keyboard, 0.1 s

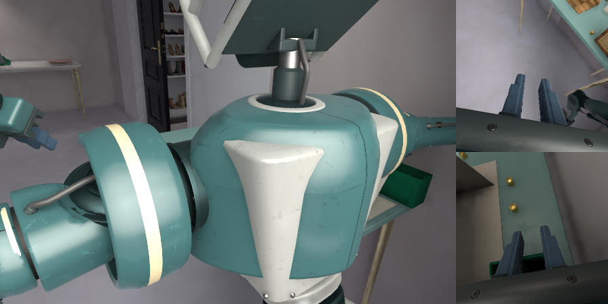R 567 438 990, -37 73 58, 84 0 54, 24. L -337 202 493, 14 71 69, 98 0 -19, 20. Base. Camera 1321, 1 40 92, 100 -2 0

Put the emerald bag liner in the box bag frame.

R> x22
